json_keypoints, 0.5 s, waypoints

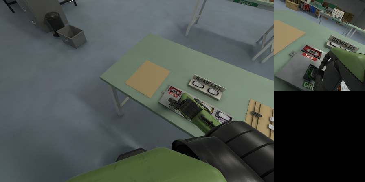R 350 -345 22, 16 11 -98, 59 -81 1, 10, tips 17 29 107, 18 63 108, 7 45 64, -10 42 58. Base. Camera 117 -21 659, 52 -16 -84, -29 -96 0
{"arm": {"points": [329.9, -358.0, 139.5, 340.8, -332.5, 21.8, 358.3, -356.5, 22.0], "thumb": [16.5, 29.0, 106.8], "index": [17.9, 62.7, 108.3], "middle": [6.6, 44.7, 64.1], "ring": [-9.9, 42.1, 57.7]}, "base": [0.0, 0.0, 0.000]}

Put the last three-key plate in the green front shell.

{"arm": {"points": [323.7, -363.1, 134.8, 343.4, -336.8, 18.9, 354.4, -353.5, 18.7], "thumb": [16.5, 31.2, 104.8], "index": [19.0, 58.0, 106.7], "middle": [6.6, 44.7, 64.0], "ring": [-9.9, 41.4, 58.4]}}
